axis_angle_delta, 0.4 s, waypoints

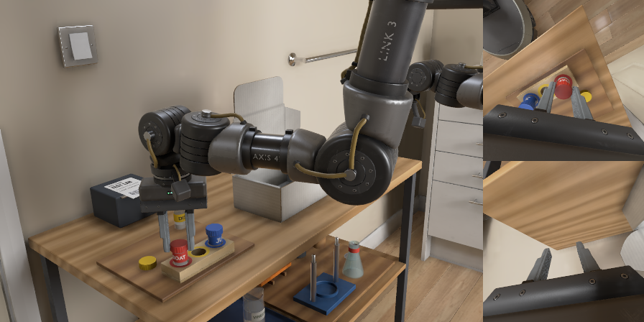R 512 -260 938, 71 0 -71, 0 100 0, 49. L 412 418 868, 0 0 -100, 56 83 0, 31. Base. Camera -248 773 1265, 75 -58 -32, -62 -79 -4

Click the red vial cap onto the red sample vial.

right position: 0.0 0.0 0.0; rotation: -0.19 0.98 -0.11 0.9
left position: 0.0 0.0 -0.2; rotation: -1.00 0.03 -0.07 0.4; gripper: 4.6
base: -0.1 0.0 -0.1
